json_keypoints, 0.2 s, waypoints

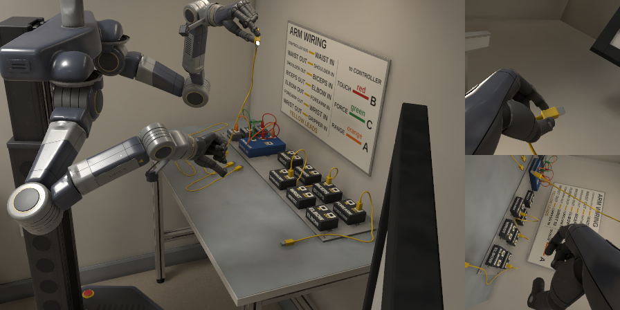R 460 -237 1053, 85 0 -53, 0 100 0, 23, tips 16 20 106, 16 74 107, 7 43 74, -10 40 66, -22 39 60. L 526 -59 1363, 72 -46 -52, -17 62 -77, 4, tips 16 -32 124, 16 -58 126, 7 -45 62, -10 -43 56, -22 -42 51. Base. Camera 418 -1380 1637, 4 90 -43, 100 -3 3
{"right": {"points": [357.8, -237.6, 1116.5, 459.7, -258.9, 1053.0, 459.6, -215.7, 1053.2], "thumb": [16.4, 20.3, 106.4], "index": [16.4, 73.8, 107.5], "middle": [6.6, 43.3, 74.3], "ring": [-10.1, 40.0, 65.9], "little": [-21.8, 38.7, 59.9]}, "left": {"points": [439.1, -4.4, 1425.3, 523.5, -51.8, 1353.4, 527.6, -66.6, 1371.8], "thumb": [16.1, -32.3, 124.4], "index": [15.8, -57.7, 125.6], "middle": [6.8, -44.9, 62.5], "ring": [-10.1, -43.1, 55.7], "little": [-21.9, -41.6, 50.8]}, "base": [0.0, 0.0, 0.000]}

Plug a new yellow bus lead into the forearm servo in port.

{"right": {"points": [358.7, -237.8, 1116.1, 460.5, -259.3, 1052.5, 460.5, -215.7, 1052.7], "thumb": [16.4, 20.3, 106.3], "index": [16.2, 73.8, 107.5], "middle": [6.6, 43.4, 73.7], "ring": [-10.2, 40.0, 65.8], "little": [-21.5, 38.8, 60.0]}, "left": {"points": [440.1, -4.6, 1424.8, 524.8, -53.3, 1354.5, 528.2, -65.6, 1369.9], "thumb": [16.9, -50.3, 118.4], "index": [18.9, -40.8, 118.8], "middle": [6.7, -44.3, 63.1], "ring": [-10.2, -43.4, 55.5], "little": [-21.5, -41.6, 50.8]}, "base": [18.2, 43.0, -0.128]}
